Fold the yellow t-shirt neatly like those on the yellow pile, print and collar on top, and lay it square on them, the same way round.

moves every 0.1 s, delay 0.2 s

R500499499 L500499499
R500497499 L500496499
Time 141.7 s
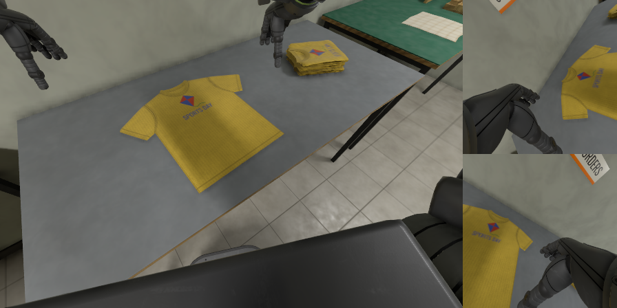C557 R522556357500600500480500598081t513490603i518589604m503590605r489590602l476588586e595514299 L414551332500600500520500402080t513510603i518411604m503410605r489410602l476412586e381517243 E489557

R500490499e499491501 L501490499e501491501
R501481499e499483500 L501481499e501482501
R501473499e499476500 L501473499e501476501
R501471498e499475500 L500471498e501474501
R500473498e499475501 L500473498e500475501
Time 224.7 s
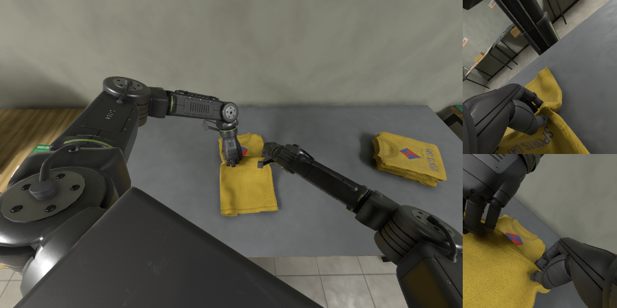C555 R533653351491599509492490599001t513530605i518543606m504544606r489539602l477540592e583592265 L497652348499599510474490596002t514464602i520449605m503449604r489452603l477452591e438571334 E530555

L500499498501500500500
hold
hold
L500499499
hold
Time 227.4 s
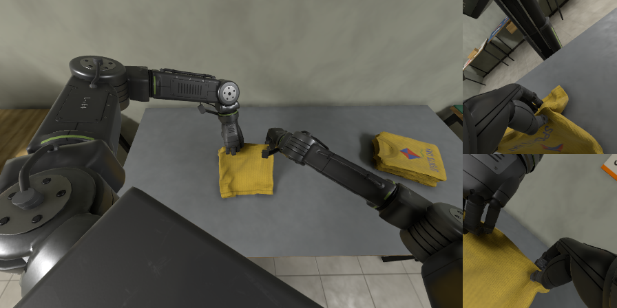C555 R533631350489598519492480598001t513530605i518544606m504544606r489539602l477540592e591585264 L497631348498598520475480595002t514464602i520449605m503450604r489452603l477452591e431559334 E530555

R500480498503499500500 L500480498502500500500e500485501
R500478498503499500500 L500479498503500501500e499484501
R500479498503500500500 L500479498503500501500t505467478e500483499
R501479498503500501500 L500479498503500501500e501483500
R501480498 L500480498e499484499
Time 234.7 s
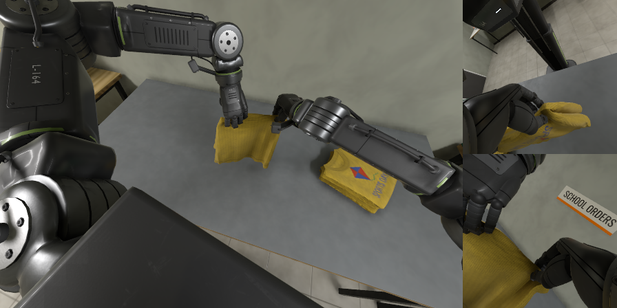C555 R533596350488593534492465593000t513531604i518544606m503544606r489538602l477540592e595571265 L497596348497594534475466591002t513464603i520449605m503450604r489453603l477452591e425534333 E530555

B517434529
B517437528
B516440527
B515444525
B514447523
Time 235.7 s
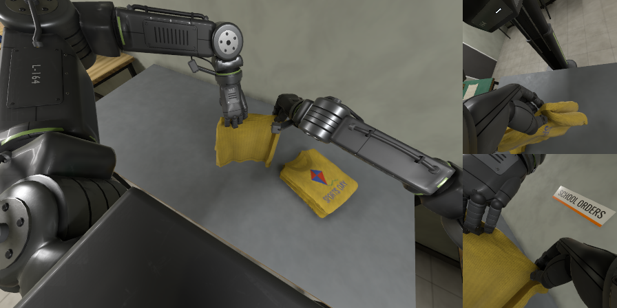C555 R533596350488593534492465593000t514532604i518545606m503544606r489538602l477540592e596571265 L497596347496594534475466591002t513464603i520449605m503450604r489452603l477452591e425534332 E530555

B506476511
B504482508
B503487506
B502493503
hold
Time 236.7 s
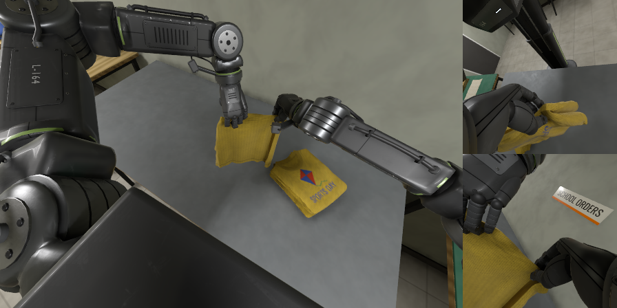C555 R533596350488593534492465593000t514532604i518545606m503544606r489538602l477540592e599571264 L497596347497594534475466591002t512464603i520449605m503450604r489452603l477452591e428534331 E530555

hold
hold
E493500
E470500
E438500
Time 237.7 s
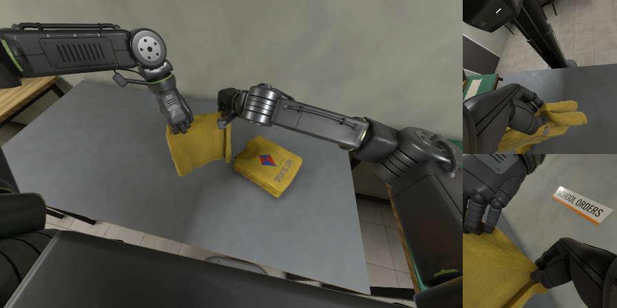C555 R486596354476593527457465583000t514532604i518545606m503544606r489538602l477540592e579571300 L454596338484594530443466575002t512464603i520449605m503450604r489452603l477452591e395534296 E508555

hold
hold
hold
hold
hold
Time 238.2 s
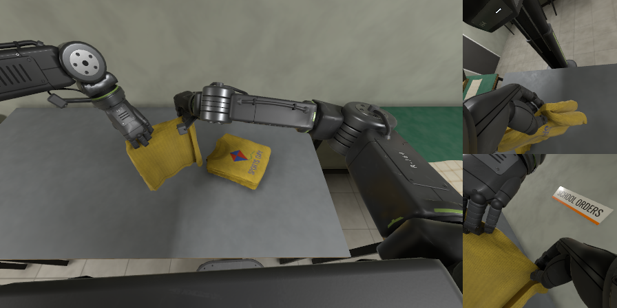C555 R464596349472593522442465574000t514532604i518545606m503544606r489538602l477540592e565571313 L435596327479594527430466563002t512464603i520449605m503450604r489452603l477452591e385534275 E497555

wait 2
R501499500 L502499500
R502499502500499500500 L502499501500499500500
R502499504 L503499503
R502499507501498499500 L503500505500498500500
R502499509 L504500506500498500500
R503499510502497499500 L505499507500497500500
R503499512 L505499509501497500500
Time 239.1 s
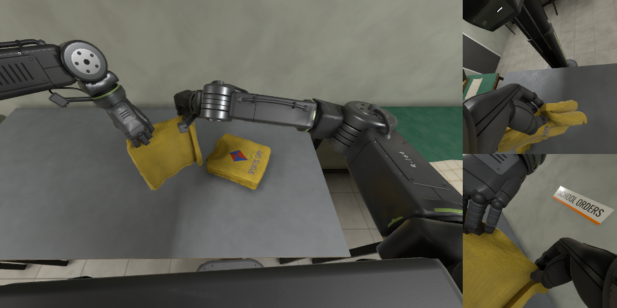C555 R464596351472594521441466573000t514532604i518545606m503544606r489538602l477540592e565570313 L436596329478594526429466562002t512464603i520449605m503450604r489452603l477452591e386534277 E497555

R504500513502497499500 L506499510501496500500
R503500515502496499500 L507499512501496500500
R504500517502495498500 L508500513500496500500
R504500519502495498500 L508500514500495500500
R504500519502495498500 L508501514500495500500
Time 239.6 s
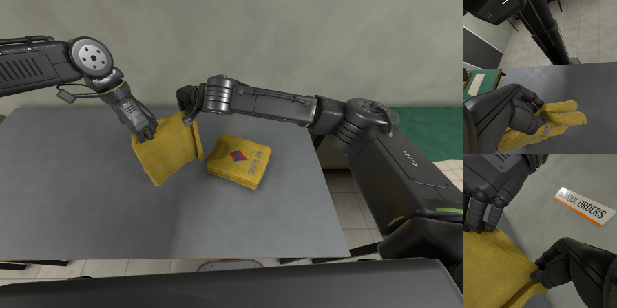C555 R464596356473593523438465570000t514532604i518545606m503544606r489538602l477540592e565569314 L437596333477594525426466558002t512464603i520449605m503450604r489452603l477452591e388533280 E497555

R504500519502495498500 L508500514500495500500
R504500518502495498500 L508501514500495500500
R504500518502495498500 L509501513500495500500
R504501517502495498500 L509501513501495500500e512499512
R504501517502495498500 L509501513501494499500e512498511
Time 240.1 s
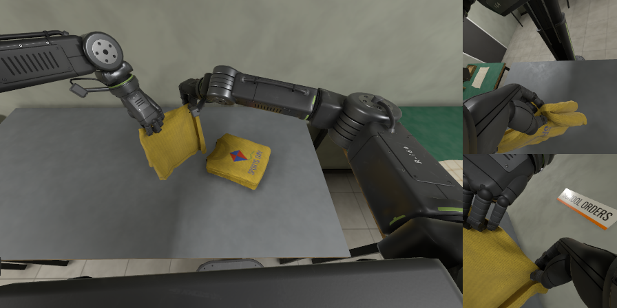C555 R466597365474594523431465564000t514532604i518545606m503544606r489538602l477540592e564566314 L440597339476594523422467553002t512464603i520449605m503450604r489452603l477452591e393534285 E497555

R504502516502495498500 L509501512501494499500
R503502516502495498500e493491502 L508502512500494500500
R503502516502495498500 L508502512500495500500
R504502516503495498500 L509502511500495500500
R504502515503495498500 L509502510500495500500
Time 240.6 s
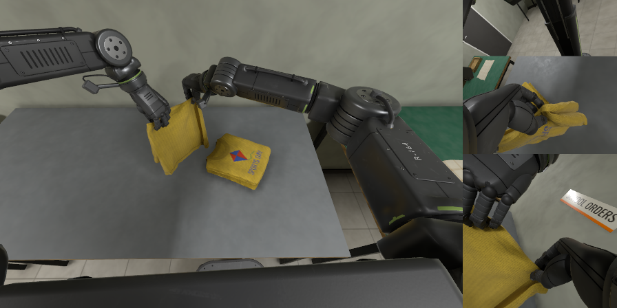C555 R467598372475594523426466558000t514532604i518545606m503544606r489538602l477540592e562563315 L443598345475594521418468547002t512464603i520449605m503450604r489452603l477452591e397533289 E497555

R504502514503495499500 L509503510500495500500
R504502513502495499500 L509503510500495500500
R504503513502496498500 L509503510500495500500
R504503513502496498500 L509503509501495499500
R503503512503495498500 L509504509501495499500
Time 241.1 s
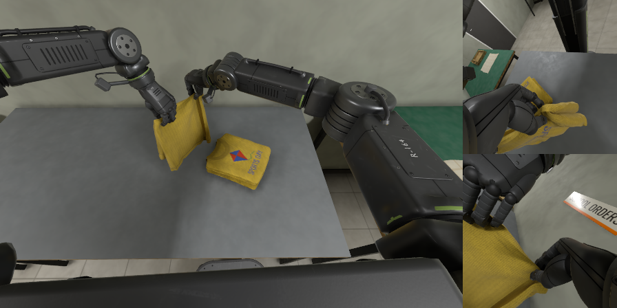C555 R468599379476594524421466551000t514532604i518545606m503544606r489538602l477540592e559562315 L447599350473595518414468541002t512464603i520449605m503450604r489452603l477452591e401534293 E497555

R503504511503495498500 L509504508501494500500
R504504511502495498500 L509504508500494500500
R504504511502495498500 L510504507500495500500
R504504510502495498500 L509504507500495500500r500502499
R504505510503495498500 L509504507500495500500
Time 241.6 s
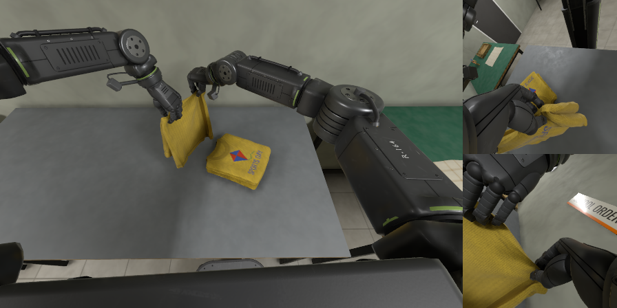C555 R469601385477594526416467544000t514532604i518545606m503544606r489538602l477540592e555563315 L450601355473595517411468534002t511464603i521449605m503450604r489452603l477452591e405536296 E497555

R503505508503495498500 L509504507500495500500
R503505508502496498500 L509505506500495499500m501510496
R503504507502496498500 L509505505500495499500
R503504505502496498500 L507504504501495500500
R503503504 L506503503501496500500i496522491
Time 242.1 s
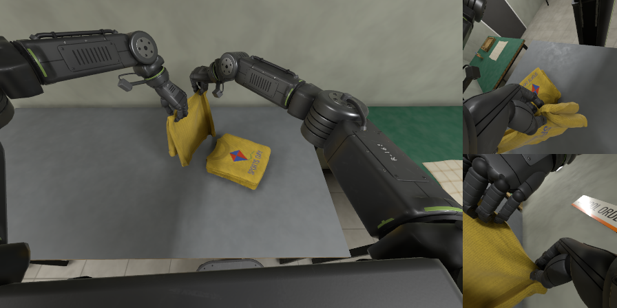C555 R470603390478594527413469537000t514532604i518545606m503544606r489538602l477540592e549566315 L454603358472595514409469527002t511464602i521449605m503449604r489452603l477452591e409538299 E497555

R503503503501497499500 L506503502500497500500e509500505
R502502502501497499500 L506502501500498500500i496522490
R502502501 L505502501500498500500t508466478i498523489r500503500l500501500
R502501500501498499500
R502501499 L503501500
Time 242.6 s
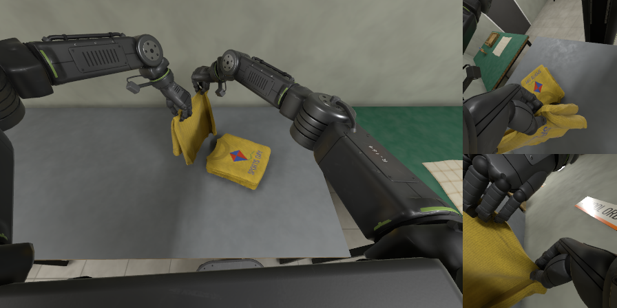C555 R471605393478594527410470532000t514532604i518545606m503544606r489538602l477540592e544567314 L456605360472595512407470522002t510464603i518449605m503450604r489452603l477452591e412538300 E497555

L502500499500499500500t508465477m501511495
R502499498 Lr501503499
hold
hold
hold
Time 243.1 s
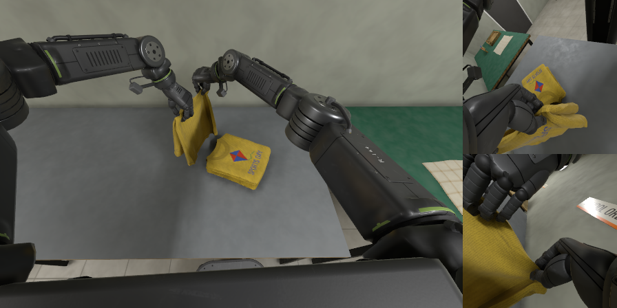C555 R471606394479594528409470530000t514532604i518545606m503544606r489538602l477540592e542567314 L457606360472595512407470521002t510464603i519449605m503449604r489452603l477453591e412538301 E497555

hold
hold
R502498496
hold
hold
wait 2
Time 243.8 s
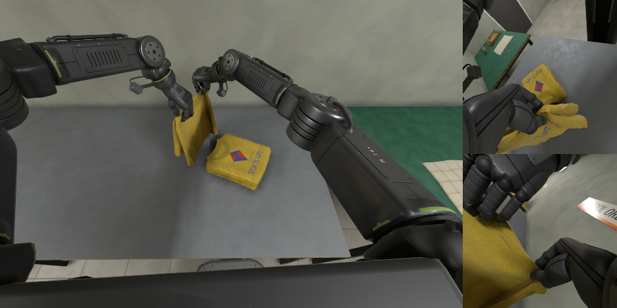C555 R471606394479594528409470530000t514532604i518545606m503544606r489538602l477540592e543567314 L457606360472595512407470521002t510464603i519449605m503449604r489452603l477453591e412538301 E497555

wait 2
L501500498
R502499497
R503500496 L503501498
R505501496 L504501498
R506501496 L506502497
R507502496 L507502497
R509502495 L508503496
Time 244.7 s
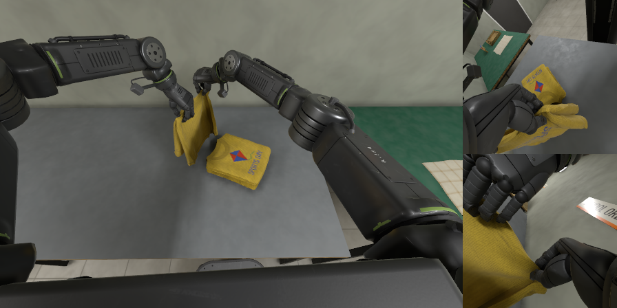C555 R472606393479594528409470530000t514532604i518545606m503544606r489538602l477540592e544567314 L458607360472595512407470521002t510464603i519449605m503449604r489452603l477453591e413539301 E497555

R510503495499500501500 L509504496
R511504494 L510504495501500501500
R512504494 L512504495
R514504493 L513504494
R515504493499500501500e516502499 L515504494
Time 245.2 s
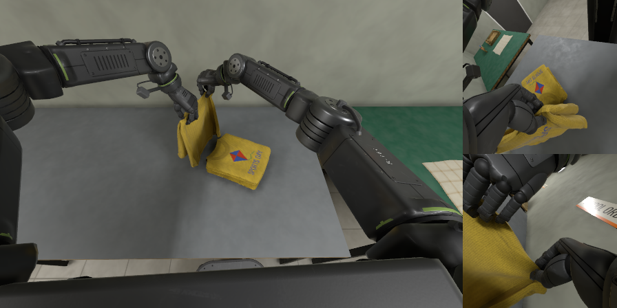C555 R475608392478594527410470531000t514532604i518545606m503544606r489538602l477540592e548569314 L461608359471595512407469521002t510464603i519449605m503449604r489452603l477453591e414539301 E497555

R515503492 L515503493
R516502492 L516503492
R516501492 L515502492
R516501491499499501500 L516502491
R516501491 L516501491
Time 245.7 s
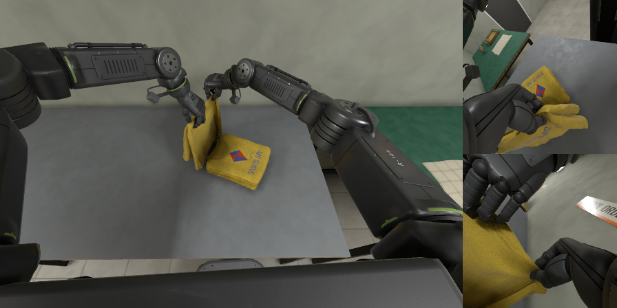C555 R481610390477594526410469531000t514532604i518545606m503544606r489538602l477540592e556570314 L467610357471595512407469521002t510464603i519449605m503449604r489452603l477453591e416539302 E497555

R517501490 L516501491e510497504
R516501490499500501500 L516500491
R516501490 L516501491500500501500
R515501491 L515501491
R515501492 L514502492
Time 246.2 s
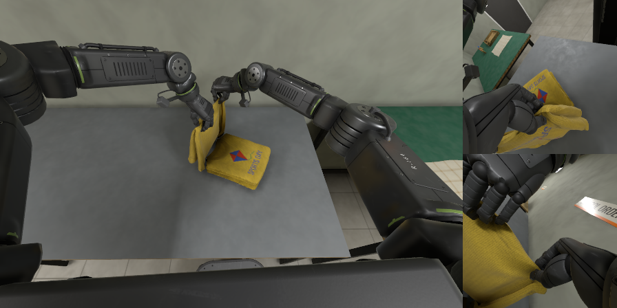C555 R488611387476594525410469531000t514532604i518545606m503544606r489538602l477540592e565572312 L473611354471595512407469521002t510464603i519449605m503449604r489452603l477453591e418538303 E497555

R514502492499500501500 L514502492
R514502492 L514503492
R514503492 L514503492
R513504492499500501500 L513504492501499500500
R513505492 L512505492
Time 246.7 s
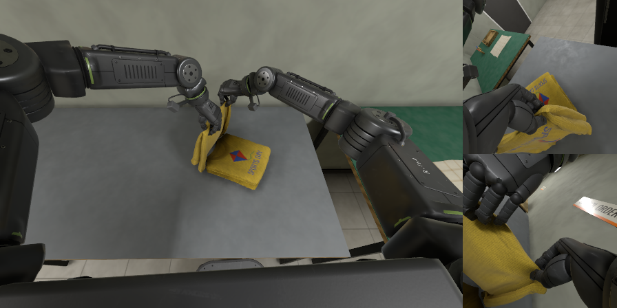C555 R494612384475594524411468531000t514532604i518545606m503544606r489538602l477540592e572573310 L480612351470595512408468521002t510464603i519449605m503449604r489453603l477453591e421538305 E497555

R513506492 L512507492
R513508492 L513508492500500501500
R512509492499500501500 L512509492
R512509493 L512509493
R512510492 L512510493e511502503
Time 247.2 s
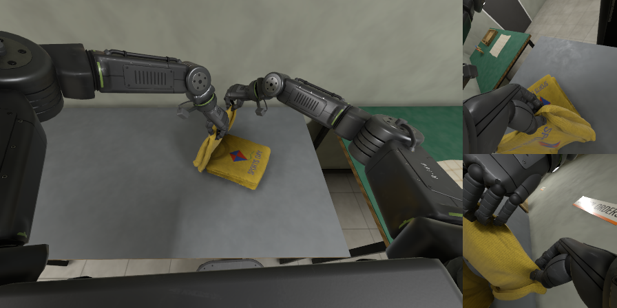C555 R499615381474594523411467532000t514532604i518545606m503544606r489538602l477540592e578575308 L485615348469594513408467520002t510464603i519449605m503449604r489453603l477453591e424538306 E497555

R511510493 L511510493501500500500
R511511493499500501500 L511511493
R510511493 L510511493
R509511493 L509511493
R508510494 L508510494
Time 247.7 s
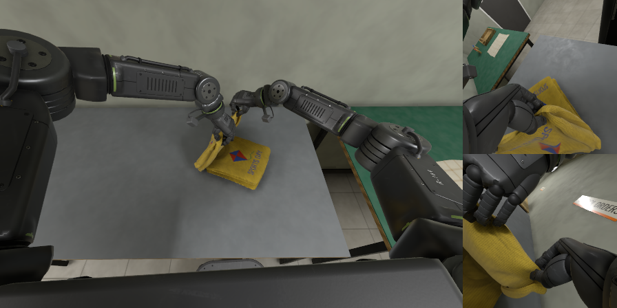C555 R504620379473594522412467532000t514532604i518545606m503544606r489538602l477540592e582578305 L490620346469594513408466520002t510464603i519449605m503449604r489453603l477453591e428539307 E497555

R507509495e503502498 L507509495
R506507496 L505508495
R505506496499500500500 L504507496
R504505497 L504505496e502511502
R503504497 L503504497e501512502
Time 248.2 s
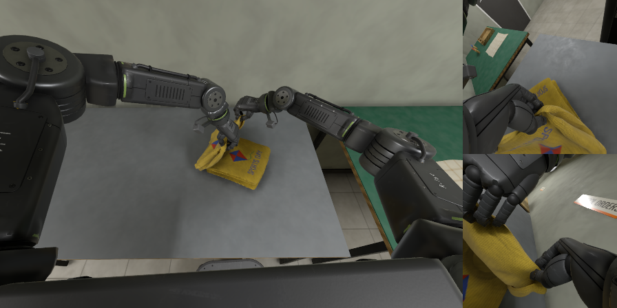C555 R507624377472594522412466533000t514532604i518545606m503544606r489538602l477540592e584580303 L493624344469594513408466520002t510464603i519449605m503449604r489453603l477453591e431541308 E497555

R502503497 L502503498e500509501
Le501506501
hold
hold
hold
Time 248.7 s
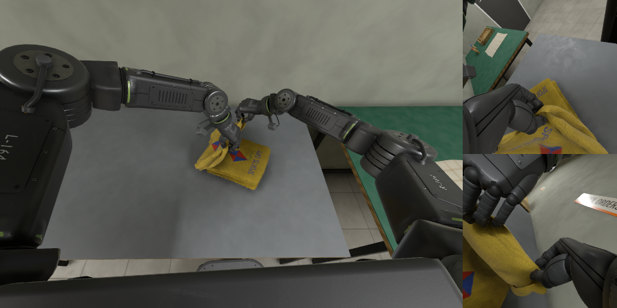C555 R509626377472594521412467533000t514532604i518545606m503544606r489538602l477540592e585580302 L494626344469594513408467520002t510464603i519449605m503449605r489453603l477453591e431544308 E497555

hold
hold
R498499500 L498499499500500501500
hold
R498499499
L499500498
hold
R499499499
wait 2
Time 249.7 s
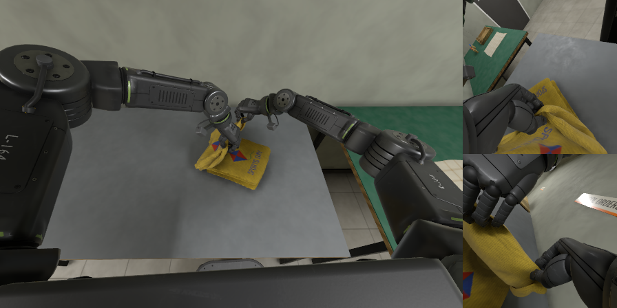C555 R508626377472594521412467533000t514532604i518545606m503544606r489538602l477540592e585581303 L494626344468594513408466520002t510464603i519449605m503449605r489453603l477453591e431544308 E497555

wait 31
R500500498
R501500498 L500500499
R502501498500500501500 L502501498
R503502497 L503502497
R504503497 L505503496
R505504496 L506504496e503508501
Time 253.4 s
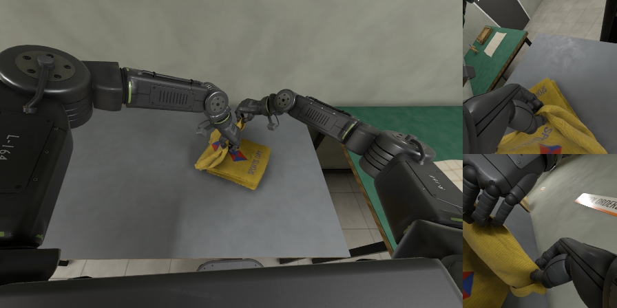C555 R508626377472594521412466533000t514532604i518545606m503544606r489538602l477540592e585581303 L494626344468594513408466520002t511464603i519449605m503449605r489453603l477453591e432544309 E497555

R507506495500500501500 L507506495e504513502
R508507495 L508507495501500501500e505514502
R509508494499499501500 L509508494e507512502
R511508495 L510509494e510508502
R512510494499500501500 L511509493
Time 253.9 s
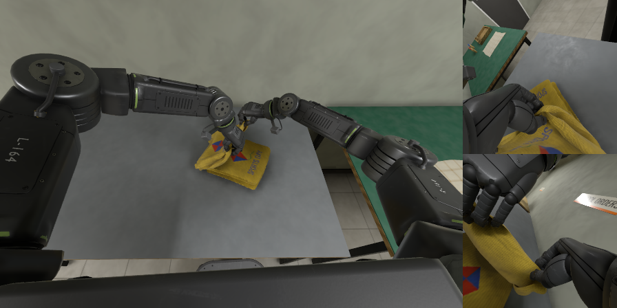C555 R511629375471593521412465533000t514532604i518545606m503544606r489538602l477540592e587583301 L497629342467594513408465520002t511464603i519449605m503449605r489453603l477453591e433547309 E497555

R512510494 L512509493
R511510494500500502500 L512510493501500501500
R511510494 L512510493e510512502
R511511494499500501500e501506496 L511510493e509515501
R511510493499500501500e502506494 L511510494e509516501
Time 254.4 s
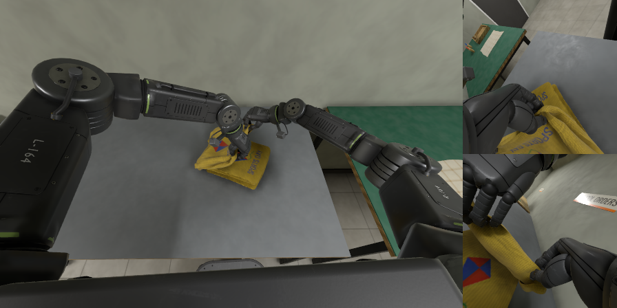C555 R516633374469593519413464533000t514532604i518545606m503544606r489538602l477540592e589585298 L502633340466593514409464520002t511464603i519449605m503449605r489453603l477453591e437549310 E497555

R511510493 L511510494e511513501
R511510493499500501500 L511511494501500501500
R511511494 L511510493
R512511494500500501500 L511510493
R512511494500500502500 L511510494
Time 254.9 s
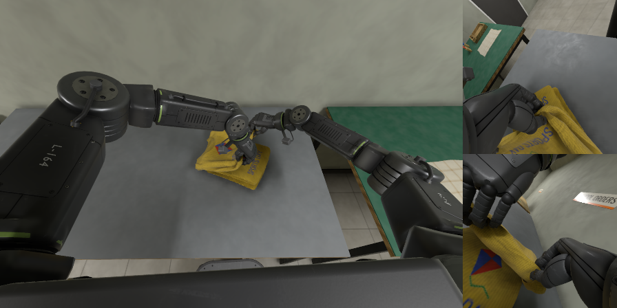C555 R521638371467593518414463534000t514532604i518545606m503544606r489538602l477540592e591589295 L507638338465593515409463520002t511464603i519449605m503449605r489453603l477453591e441555310 E497555

R511510494 L511511494
R511510494499500501500 L511511494500500501500
R511510494499500501500 L511511494
R511510494499500501500 L512510493501500501500
R512510494 L511510494
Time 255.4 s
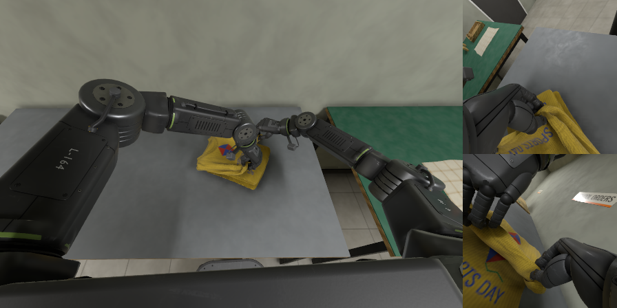C555 R526643369465592518414461534000t514532604i518545606m503544606r489538602l477540592e592592291 L512643336464592515410462520002t511464603i519449605m503449605r489453603l477453591e447558310 E497555

R511510494499500501500 L511510493e510514498
R511509494 L511509494e510517498
R510509494499500501500 L511508494501500501500e510517497
R510508495 L510508494e510516497
R509507495500499501500 L508507495e508514497
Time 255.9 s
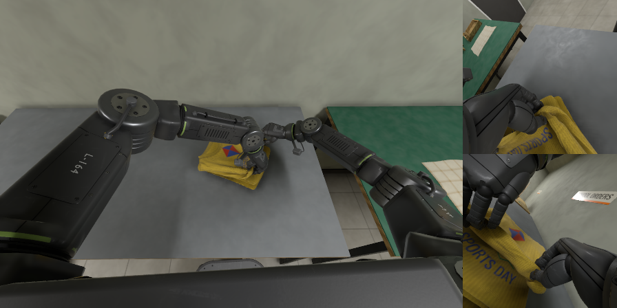C555 R531647367464592516415460535000t514532604i518545606m503544606r489538602l477540592e593594289 L517647334464592515410461519002t510464603i519449605m503449605r489453603l477453591e451562310 E497555

R507506495 L507506495e506513497
R506504496500500501500 L505504496e503512497
R504503497 L504503496e502513497
R503502497 L503502498e501512497
R502502498 Le501509498
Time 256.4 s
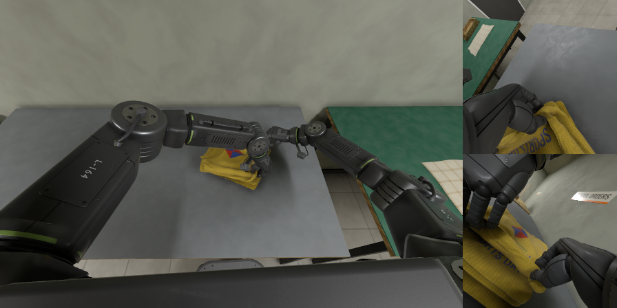C555 R535650366462591516416459534000t514532604i518545606m503544606r489538602l477540592e594596287 L521650332463591516410460519002t510464603i519449605m503449605r489453603l477453591e454568309 E497555

R501501498
L500500498
hold
hold
hold
hold
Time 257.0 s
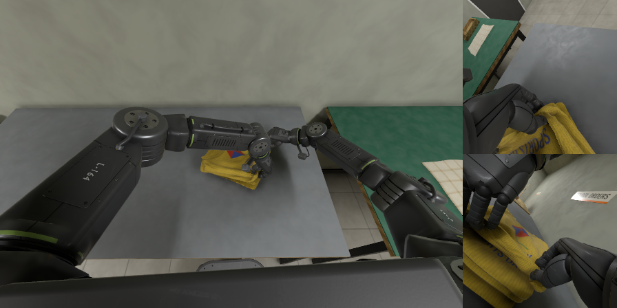C555 R536651366462591516416459535000t514532604i518545606m503544606r489538602l477540592e594596286 L522651332463592516410460519002t510464603i519449605m503449605r489453603l477453591e454571308 E497555

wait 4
R502500498499500500500 L500500498
R504500497499500499500t504539476i496472485 L502500498t508466477e503507498
R506500497498500498500t503530484i497479490m501492495r500504501l499503500 L504500497499500499500t506474486i498518493m500508497r500501499l500499501e501511497
R506500496498500496500t500516494i499490495m500497497r500506500l500505500 L504500497498500497500t503492496i499508497m500503499r500498499l500496501e499512497
R505499497498500495500t498497500i499505499m500507499r499512500l500512500 L504500497498499496500t502510501i499497499m500497500r500493499l500492500e495513496
R503499497498500494500t498501500i499500499m499502499r500506500l500506500 L503499497498499495500t503508502i500500499m500500501r500497499l500495500e495512497
R503498498498500494500t497495500i498505498m500506500r500508500l500508500 L503499497498500495500t503514501i500494500m500494500r500492499l500493500
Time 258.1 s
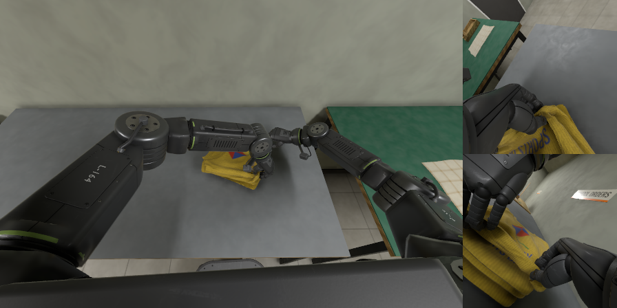C555 R537651365464592514415461535001t515532605i519546607m504545606r489541602l476542592e595595286 L523651332464592515410461520003t510465603i518449606m503449605r489452603l477452592e454573307 E497555

R502497497498500494500t498498499i499501498m500503500r501503500l500503500 L502498497498500494500t502509501i500497501m500498500r500497500l500497500
R503497497498500494500t498492499i499507498m500509500r500508500l500508500 L502497498498500494500t500509500i500492501m500493500r500492500l500492500
R503497497498500494500t499497500i499503500m500503500r500503500l501503500 L502497498498500494500t500501500i500498500m500498500r500498500l500497500
R503497498498500495500t500494500i500507501m500506500r500507500l501507500 L503498497498500494500t499505500i500493500m500493500r500493500l500492500
R503497497498500495500t501497500i500504501m500503500 L503498497498500494500t499500500i500499500m500498500r500499500l500498500
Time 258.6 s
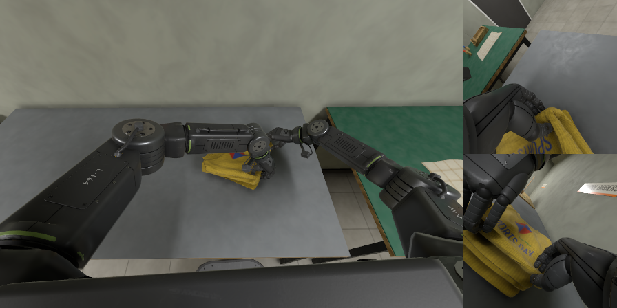C555 R539651364472595512412469537013t512527604i517552604m503552605r489551602l476553592e597592287 L525651331471595512407469520022t513479605i518444606m503444605r489444602l477443592e452577306 E497555

R504497497498500495500t501492500i501508501m500508500r500509500l500509500 L504498496498500495500t500506500i500493500m500493500r500494500l500493500
R505497496497500494500t501498500i501502500m500502500r500503500l500503500 L505497496498500495500t500501500i500499500m500499500r500499500l500499500
R507497496497500494500t500493500i500506500m500506500r500506500l500506500 L507497496498500494500t500507500i500493500m500493500r500493500l500494500
R508496495498500494500t500498500i500501500m500501500r500502500l500502499 L508496496498500494500t500502500i500499500m500499500r500498500l500499500
R508495495498500495500t500493500i500507500m500507500r500507500l500507499 L508495495498500495500t500507500i500494500m500494500r500493500l501494500
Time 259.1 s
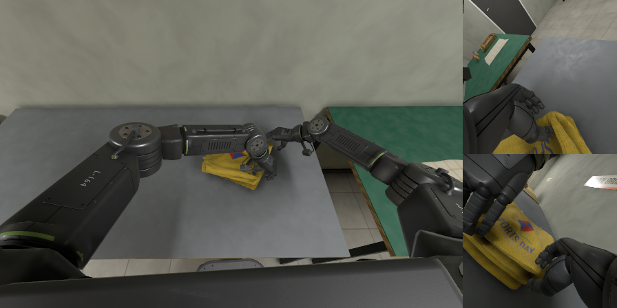C555 R541650363479597508410477537030t513519604i518561606m503561605r489561602l477562592e599589288 L527650330479597509405477521034t513484605i518437605m503437605r489437602l476435592e450578306 E497555

R509492495t500498500i500502500m500501500r500502500l500502500e506490501 L509493494498500496500t500501500i500499500m500499500r500499500l501499500
R509490495499500497500t500493500i500507500m500506500r500506500l500506500 L509491494t500507500i500493500m500493500r500494500l500493500
R509487494499500497500t500498500i500501500m500501500r500501500l500501500 L509488495499500497500t500501500i500498500m500499500r500499500l500499500
R508484494499500497500t500493500i500506500m500507500r500507500l500507500 L507484495499500497500t500507500i500493500m500493500r500493500l500496500
R507480495499500497500t500498500i500501500m500502500r500502500l500502500 L505480494499500497500t500502500i500498500m500498500r500498500
